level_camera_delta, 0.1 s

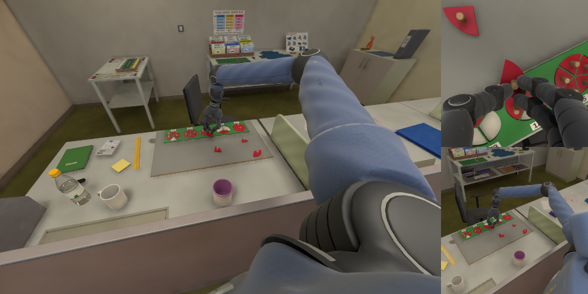R -68 638 876, -18 98 0, -94 -17 28, 2, tips 0 -13 176, 15 12 178, -15 9 177. Base. Head -34 42. Camera 717, 0 67 74, 100 0 0

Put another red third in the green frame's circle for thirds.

R530500540501515502498t500503499i500495498m500500500 B500500500 E501500
